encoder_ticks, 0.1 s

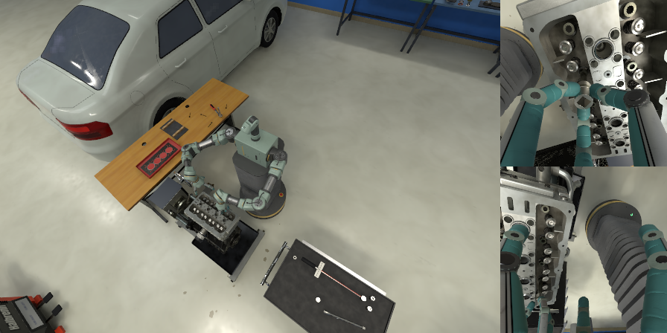R joints 76 45 -65 105 144 -135 -55, 461 -234 1025, -13 9 -99, -95 27 15, 142, tips 0 -82 147, 71 41 147, -71 41 146. L joints 86 12 -92 92 108 -102 -55, 529 -6 962, 17 -1 -99, 96 23 16, 18, tips 0 17 146, 16 -5 144, -15 -9 145. Torso joints 413. Base. Camera 759 556 2515, -37 -33 -87, -55 83 -9
2913,2565,1309,3238,3681,510,1424,142,0,-82,147,71,41,147,-71,41,146,3032,2190,997,3093,3279,890,1425,18,0,17,146,16,-5,144,-15,-9,145,413,0,0,2048

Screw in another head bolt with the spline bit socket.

2912,2565,1309,3237,3681,510,1423,142,0,-81,147,71,41,147,-71,41,146,3003,2190,1037,3097,3271,842,1050,3,0,9,142,6,2,139,1,-7,139,413,0,0,2048
